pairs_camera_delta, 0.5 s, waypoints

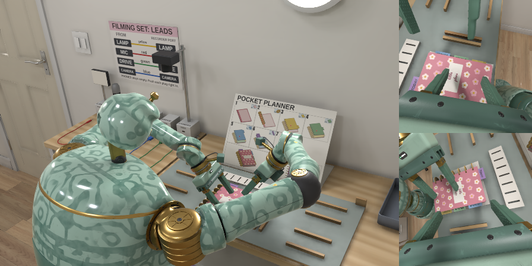R 184 177 1384, -47 68 57, 55 -28 79, 110. L 85 221 1393, 58 80 16, -52 51 -68, 73. Base. Camera 1739, -7 -88 -48

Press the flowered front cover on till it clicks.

R: position x=+65 y=+13 z=-86 rotation rx=+12.7 ry=+1.0 rz=+8.7 grip=+1 | L: position x=+10 y=+11 z=+31 rotation rx=-4.2 ry=-0.3 rz=+3.0 | base forward=+0 left=+0 turn_left=+0.0
